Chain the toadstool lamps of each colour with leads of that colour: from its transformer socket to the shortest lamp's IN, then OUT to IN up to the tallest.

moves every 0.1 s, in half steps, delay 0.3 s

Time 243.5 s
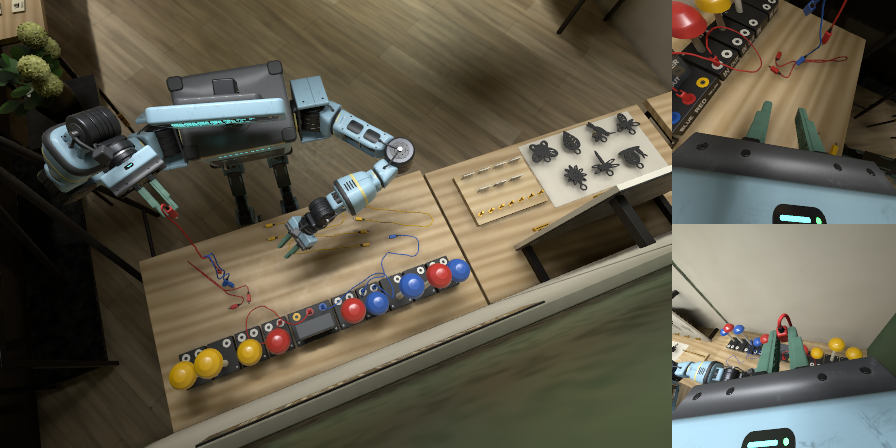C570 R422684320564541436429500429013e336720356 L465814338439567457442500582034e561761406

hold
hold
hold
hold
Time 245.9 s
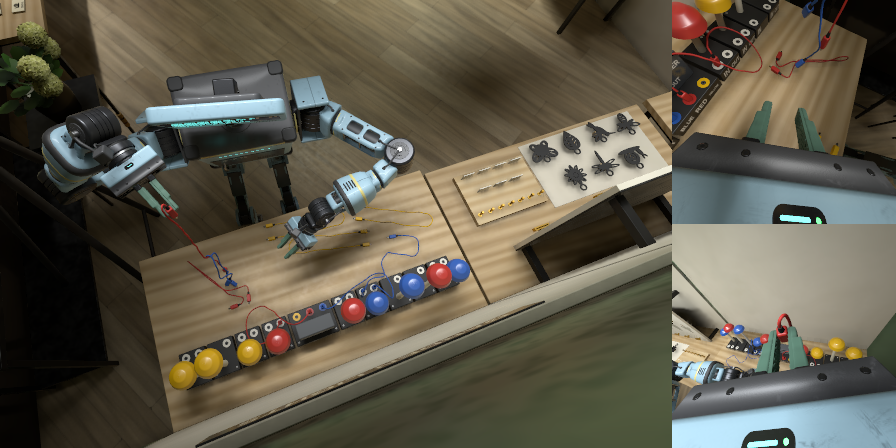C570 R422684320564541436429500429013e336720356 L464814338440567456442501582034e560761404

L413550467482508473500e409524416
L411552468477508474500e403534425
L415548469475508475500e400534437
L426544474475510475500
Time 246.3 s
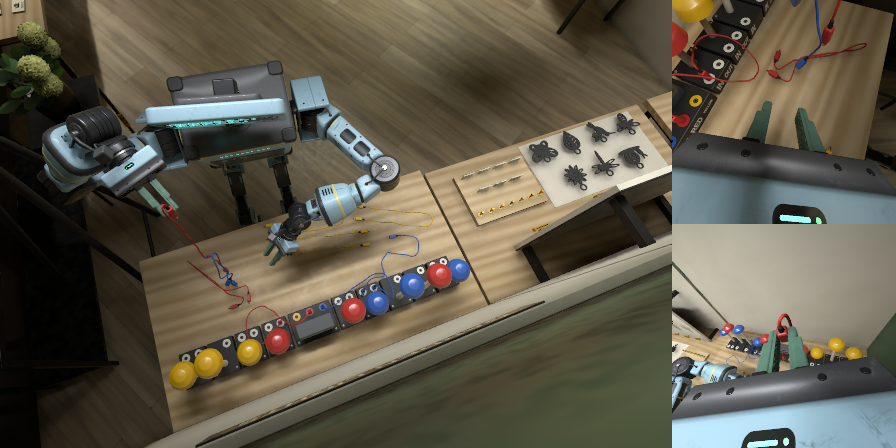C570 R422684320564541436429500429013e336721356 L450823333451573453447519583034e546764388

R500500500 L442534478476510480500
L461526484482506488500
L475516492489504493500
L489508495
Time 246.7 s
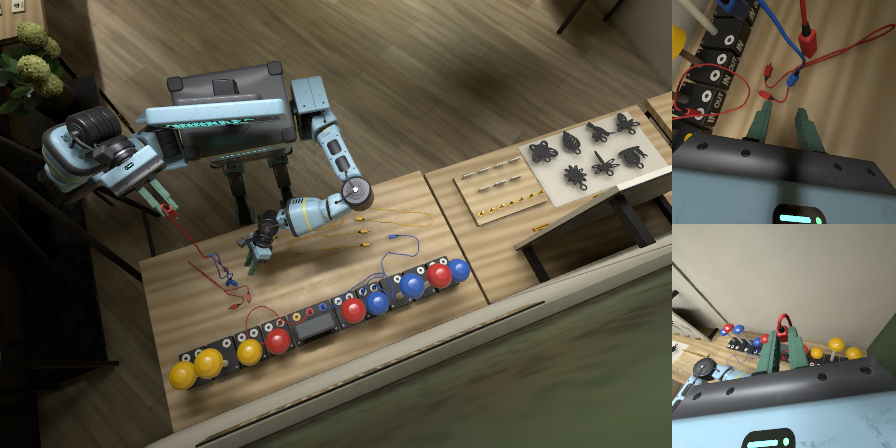C570 R422684320564541436429500429013e336720356 L432834326461572443459542581034e525771374

hold
L500500500
L500500500
hold
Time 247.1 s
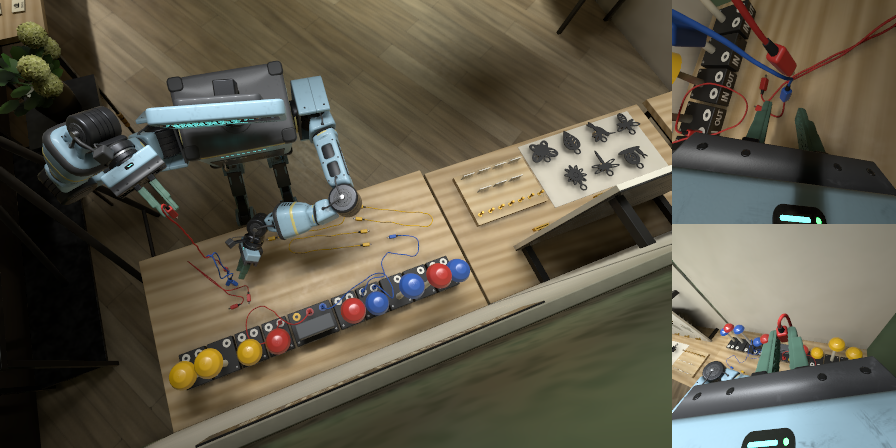C570 R422684320564541436429500429013e336721356 L425838323463569438466552578034e518775371

hold
hold
L484520480493484502500
L469540460485468504500e435562488
L467538465485468504500
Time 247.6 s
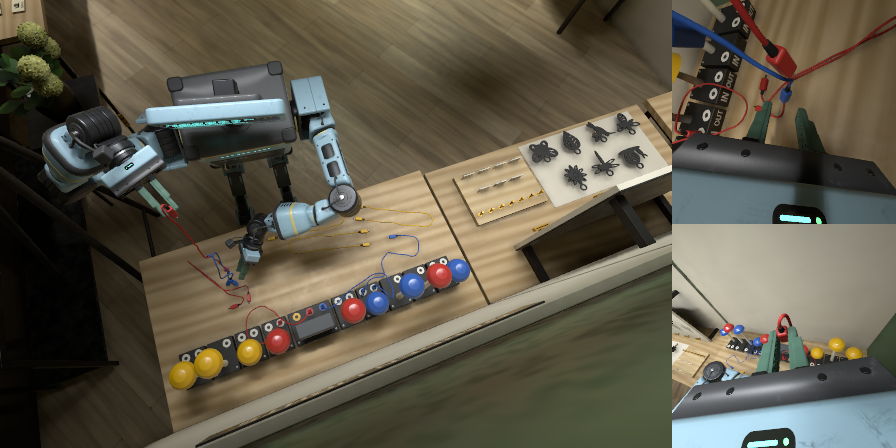C570 R422684320564541436429500429013e336721356 L425838323463569438465552578034e518775371

L480520479487476503500
L492508492493486502500
L498502500498496501466
L500500500
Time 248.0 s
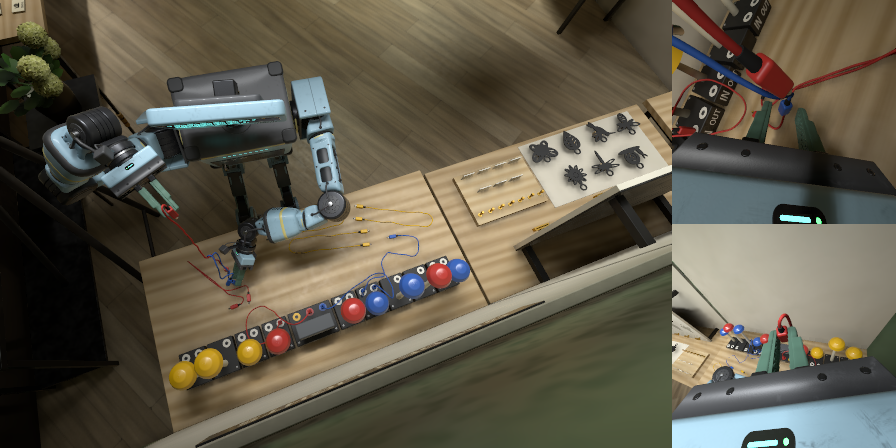C570 R422684320564541436429500429013e337721356 L420844317473563427452557567034e508784369

hold
hold
hold
hold
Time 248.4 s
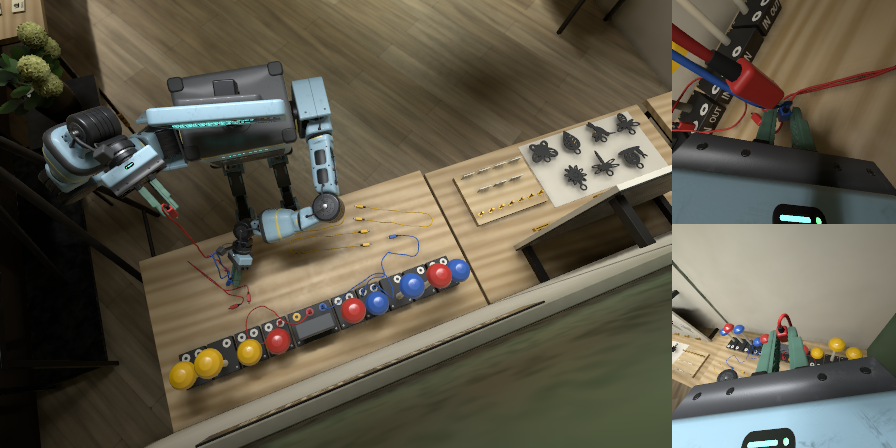C570 R422684320564541436429500429013e337721356 L419845316477560423447558562018e505787369

L500500500500500500510
L500500500500500500509
hold
hold
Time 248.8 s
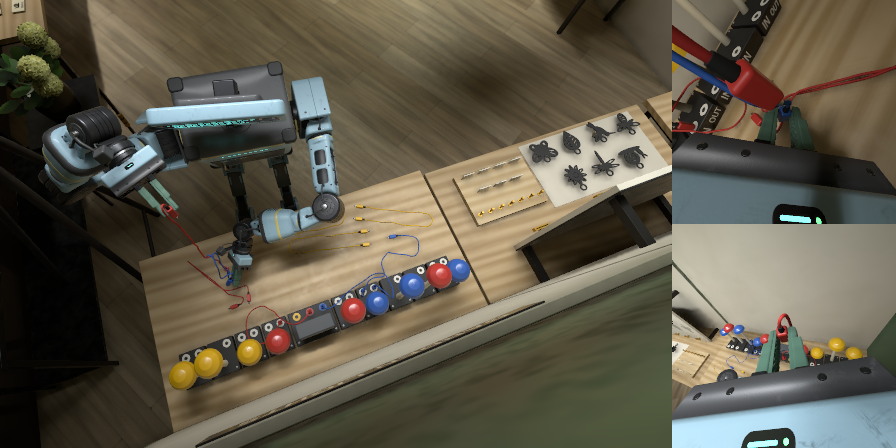C570 R422684320564541436429500429013e337721356 L419845316477560424447558562017e504787369

L500500500502504499500
L500500500507510496500
L500500500514518493500
L500500500518524492500
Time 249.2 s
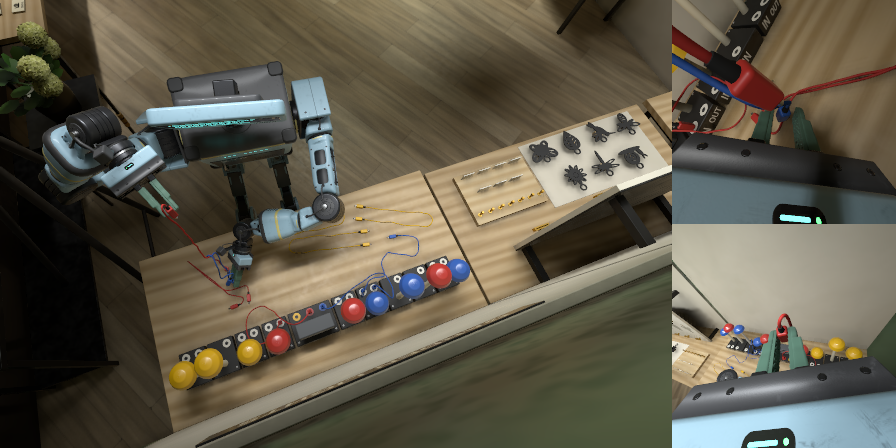C570 R422684320564541436429500429013e337721356 L419845316477560424447558562026e504787369

L500500500521528491500
L500500500521530489500
L500500500521530489500
L500500502521530489500e491446496
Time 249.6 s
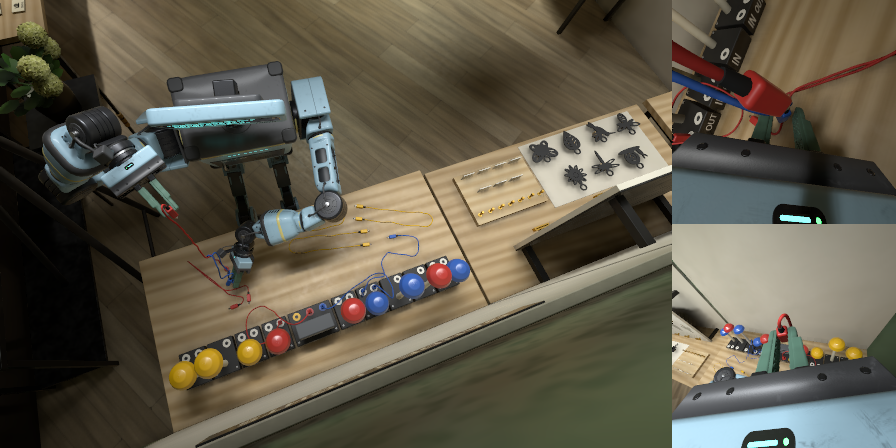C570 R422684320564541436429500429013e337721356 L419845316471568433459554573026e507782369

L500500502521530491500
L500500500521526491500
L500500500518522492500
L500500502512518495500
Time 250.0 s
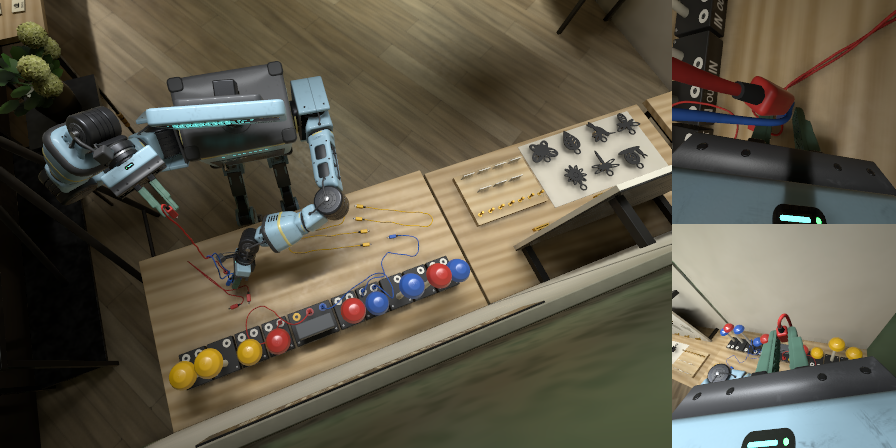C570 R422684320564541436429500429013e336721356 L419845316464580453481544588026e506771367

L500500502507510498500
L500500502504504499500
hold
hold
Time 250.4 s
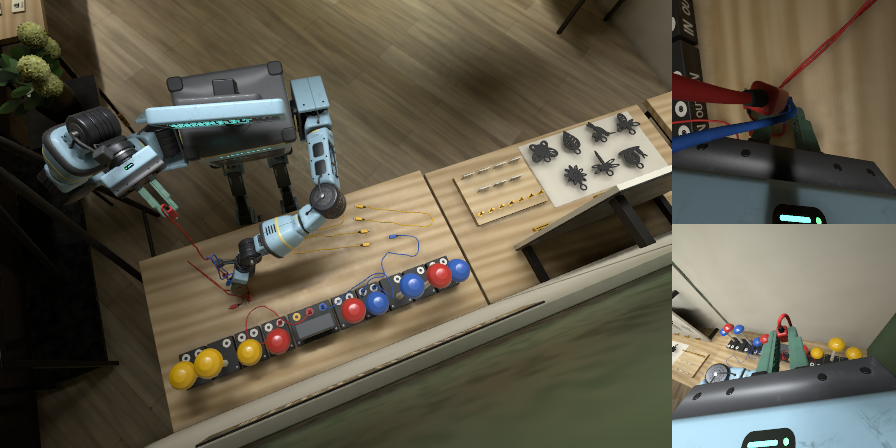C570 R422684320564541436429500429013e336721356 L419845316462587469499533594026e504768367

L500500500500500500474
hold
hold
hold
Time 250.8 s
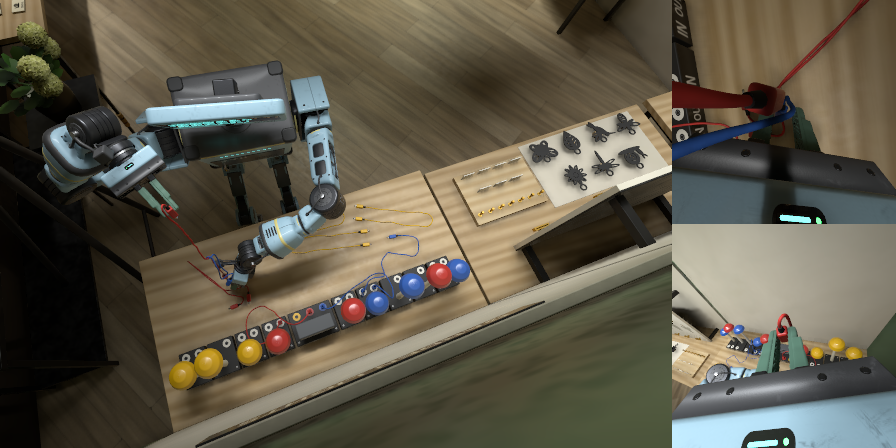C570 R422684320564541436429500429013e336721356 L419845316461588472501531595026e503768367

hold
hold
L511488505
L524470510500496502500e528470505
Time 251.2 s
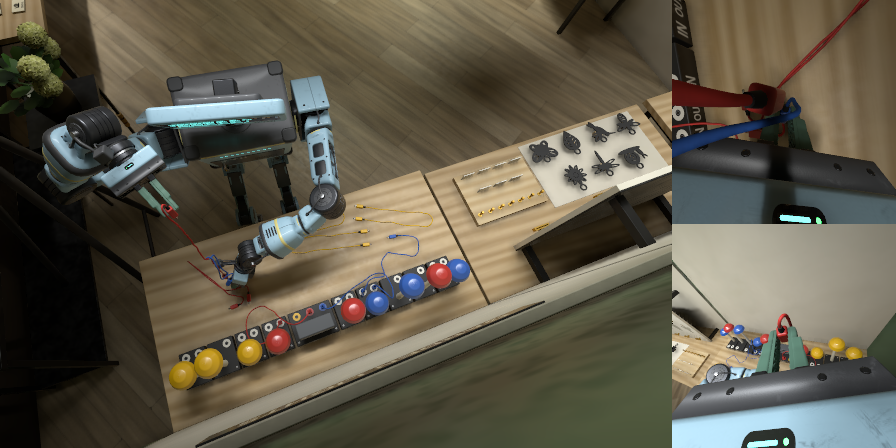C570 R422684320564541436429500429013e336721356 L419845316461588472501531595013e503768367

L542442514503488505500e549450512
L557418518506480510500e571440523
L565402520507472514500
L569398521508466518500
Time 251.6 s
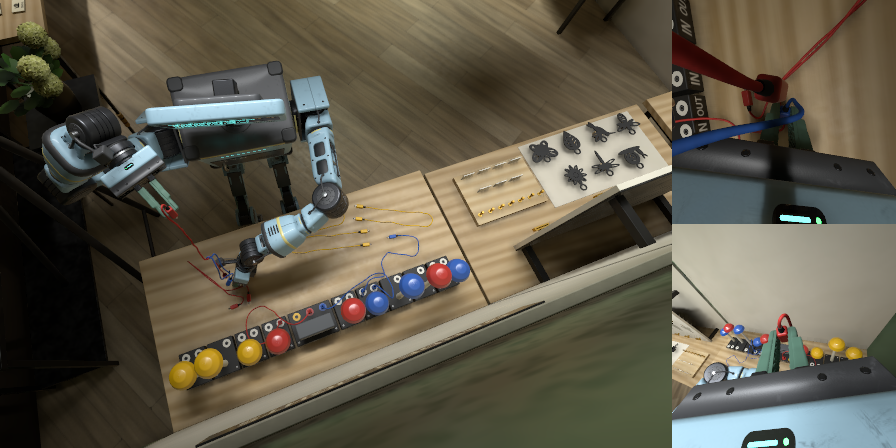C570 R422684320564541436429500429013e336721356 L422842317461588471500531595013e506765367

L571396521507464520500e585446549
L571394521506464520500e579442558
L571396523504464519500
L571398523502464519500
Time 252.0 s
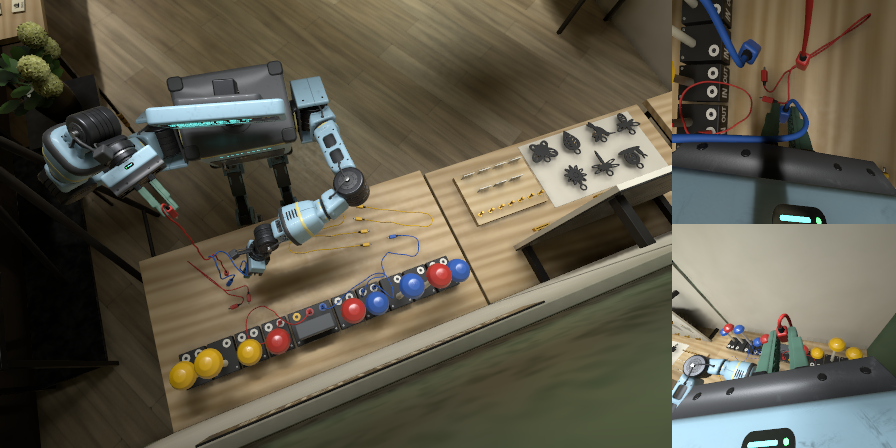C570 R422684320564541436429500429013e336721356 L435822322459585467477526594013e523752374

L571394519500466518500
L573398522498466518500e564466577
R497502497 L573398522495466519500e556466581
R493502496 L571398521495466519500e549474580
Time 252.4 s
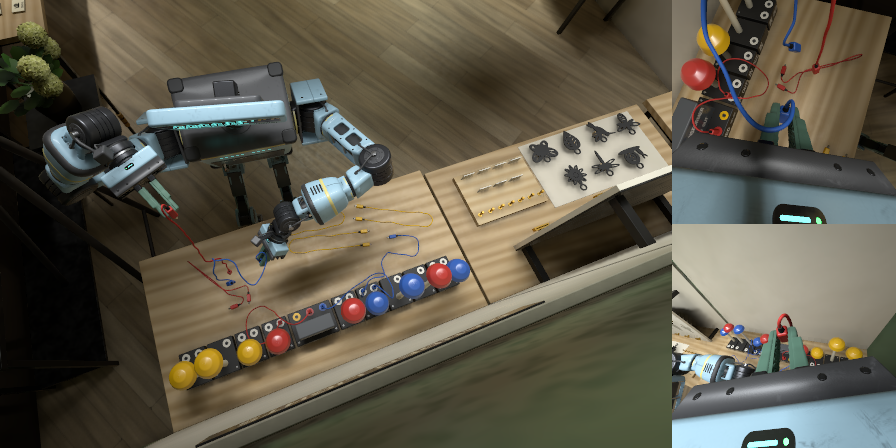C570 R422684320564541436429500429013e337721356 L451799326457580457449518584013e541742388

R485504492 L573400522494466517500e544480581
R480504491502502500500 L574398524492466517500e542496574
R472508489503502503500 L574400524490466516500e538510565
R464510485501502502500 L577400523488466516500e532518555
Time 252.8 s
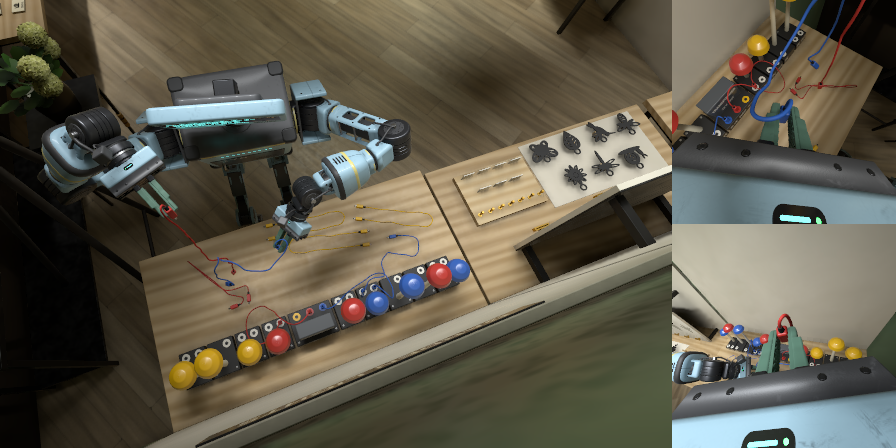C570 R421684320564541436429500429013e336721356 L467776331459572444426511567013e553735406

R459510482501504502500 L576400525487466513500e525516549
R458510480503504503500 L574404524487466511500e519512540
R456510479503504503500 L576400525487468511500e517512533
R456512479503504503500 L578402525487472509500e511508529
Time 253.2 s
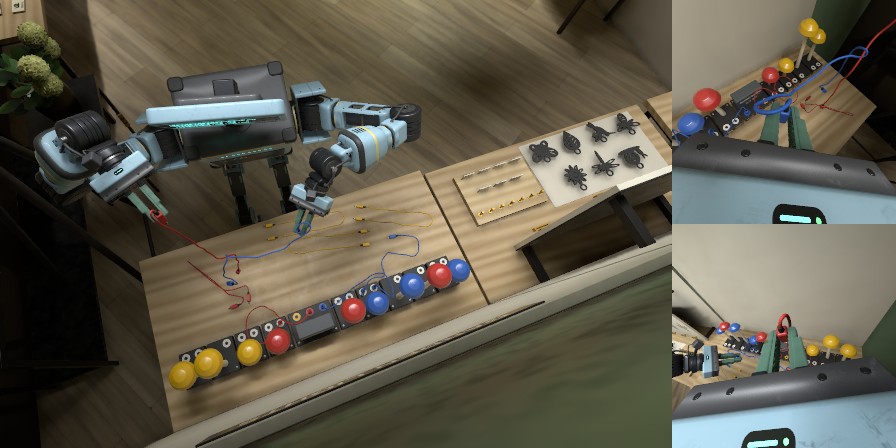C570 R415686317563543435428500430013e332723356 L484753336468562429411505545013e562736421

R456514479 L578406525491480504500e509506523
R456512479501504502500 L580402527493488502500e504500517
R457508481503504503500 L576406527e502498509
R457512481503504503500 L575410528e497492503
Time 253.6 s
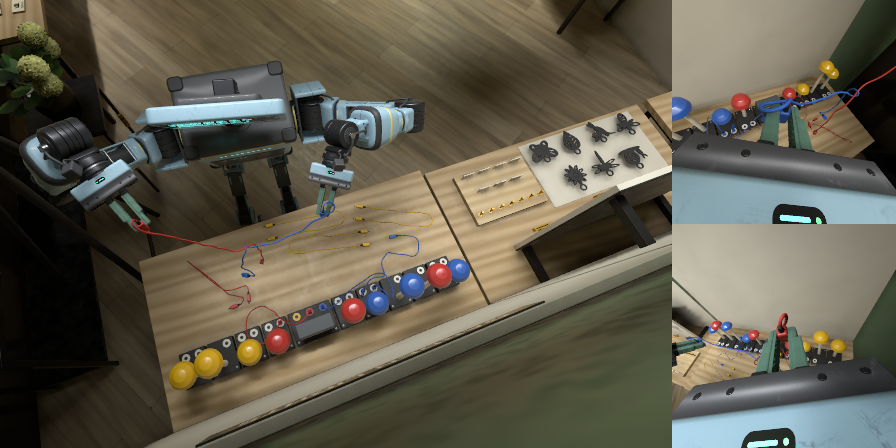C570 R406688313560546435426500432013e328726357 L501732342481553417403500522013e565739429

R459510482501504502500 L564424524e494488499
R461510482501504502500 L551438518e494490490
R468508486 L536456513e494490490
R476506488502502500500 L523474508500498500500
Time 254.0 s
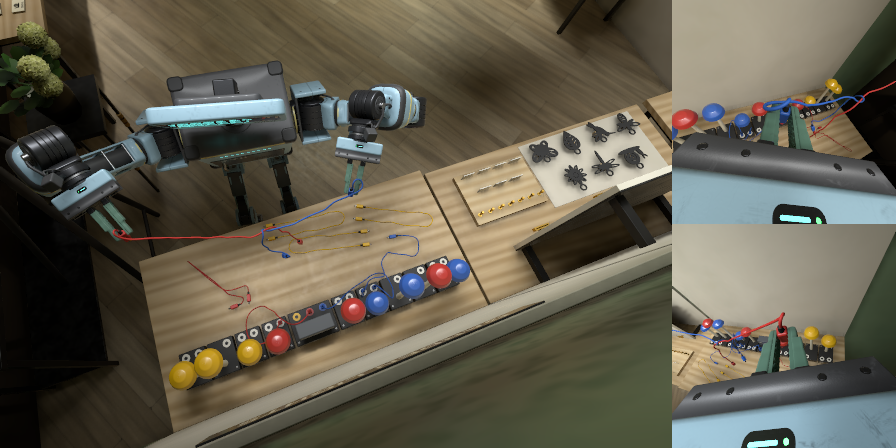C570 R396691308558548434425500434013e323729358 L518711348485550415402500517013e566738432

R485504492 L512488503
R491502496 L506494501
hold
hold
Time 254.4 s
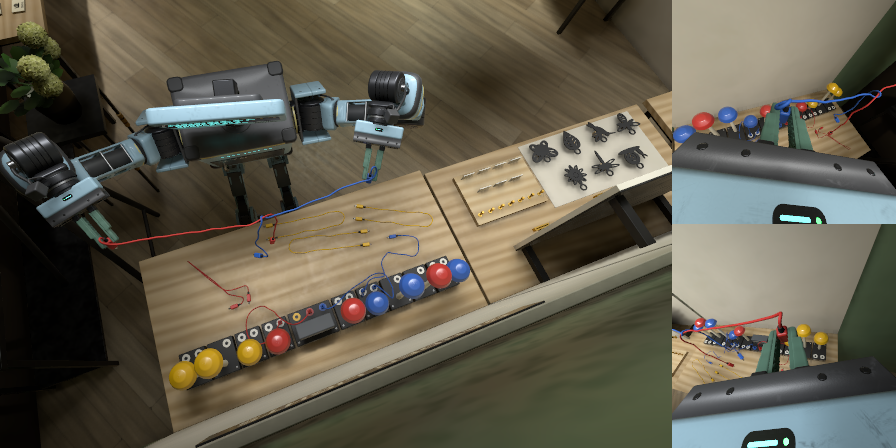C570 R389693305556550434423500436013e321731359 L526700351485550415401500517013e565736430

hold
hold
hold
hold
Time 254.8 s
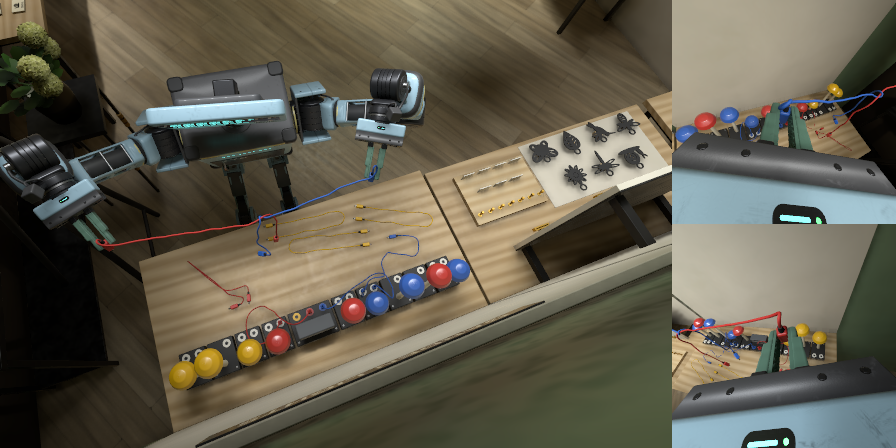C570 R388693304556550434423500436013e320731359 L527700351485550415401500517013e565736430

hold
hold
hold
hold
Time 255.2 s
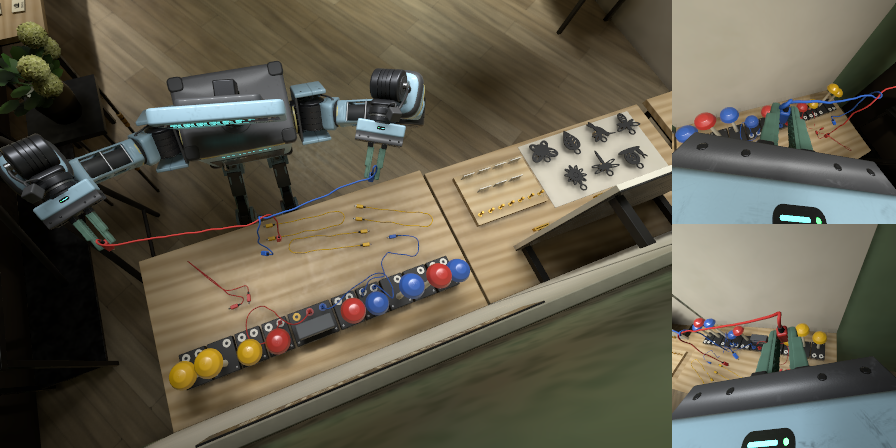C570 R388693304556550434423500436013e320731359 L527700351485550415401500517013e565736430

hold
hold
hold
hold
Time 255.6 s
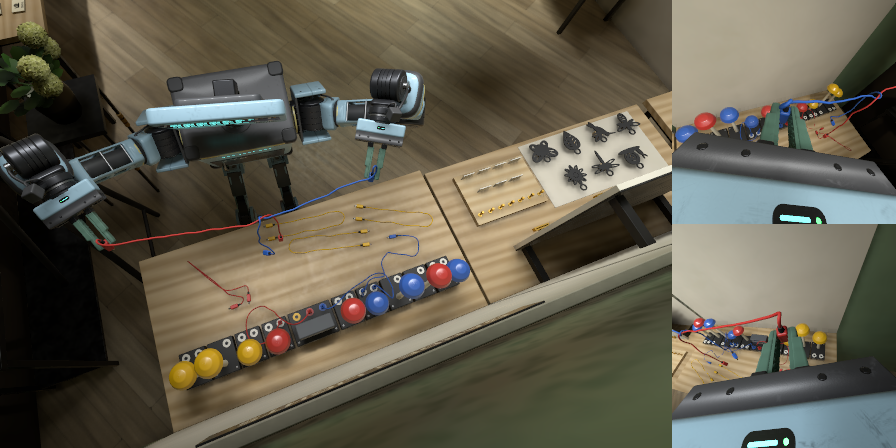C570 R388693304556550434423500436013e320731359 L527700351485550415401500517013e565736430

hold
hold
hold
hold
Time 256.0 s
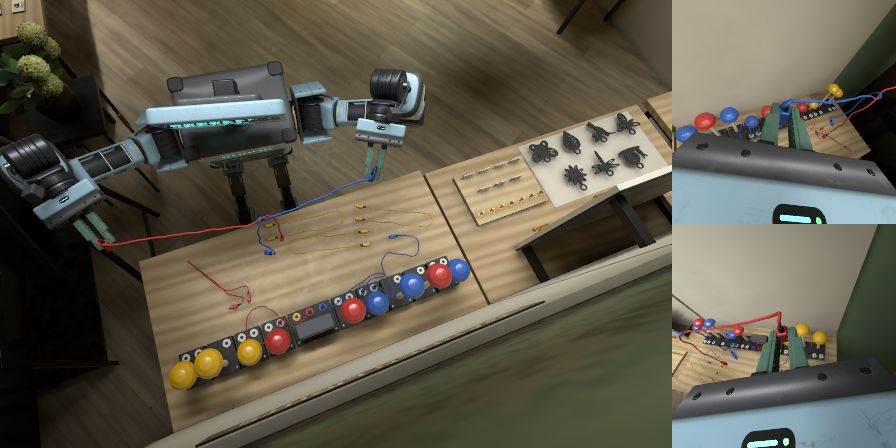C570 R388693304556550434423500436013e320731359 L527700351485550415401500517013e565736430

hold
hold
hold
hold
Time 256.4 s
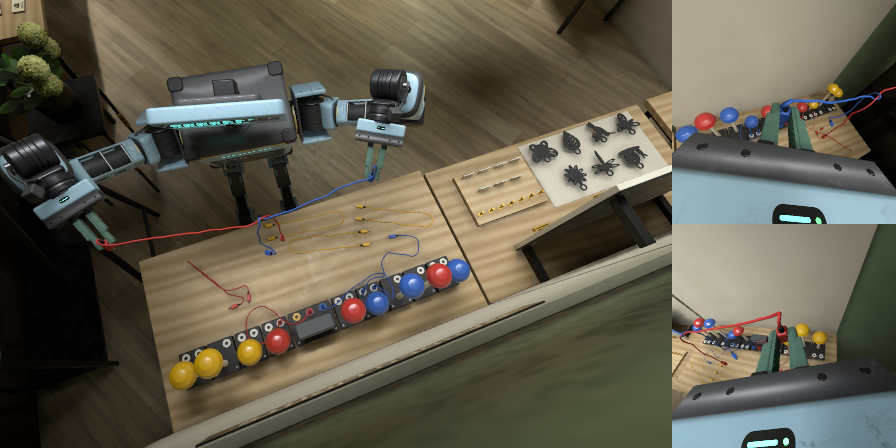C570 R388693304556550434423500436013e320731359 L527700351485550415401500517013e565736430

R498500500 L502500500
R494500499 L505500503
R491500496 L509500504
R489502495 L511500505
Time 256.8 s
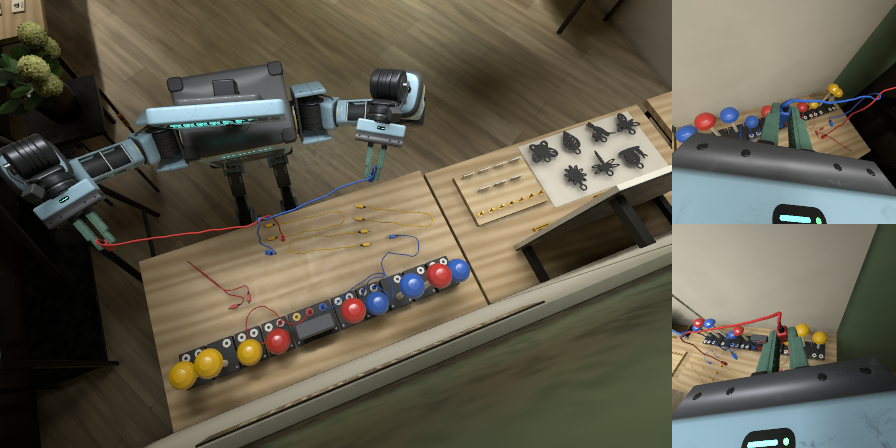C570 R388693304556550434423500436013e320731359 L527700351485550415401500517013e565736430

R488502497 L511500505
R488502497 L509500504
R491500496 L509500504
R491500496 L512500503
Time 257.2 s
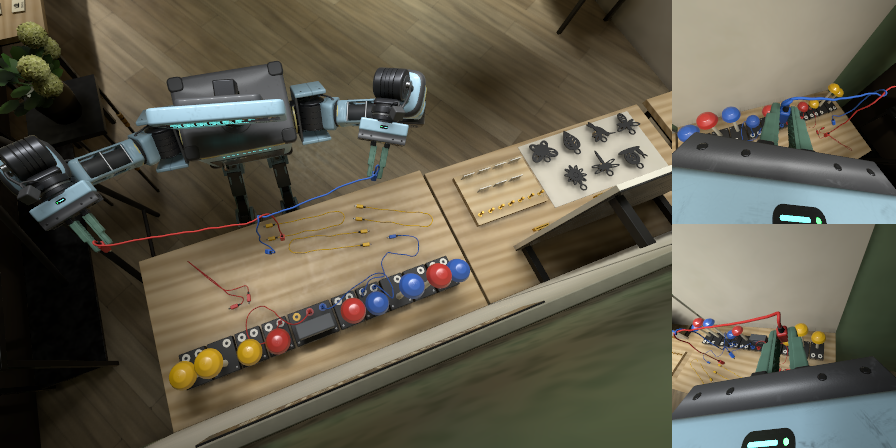C570 R386693304556550434423500436013e320732359 L529700352485550415401500517013e565737431

R491502496 L512500503
R489502495 L511500505
R488502497 L511500505
R488502497 L511500505
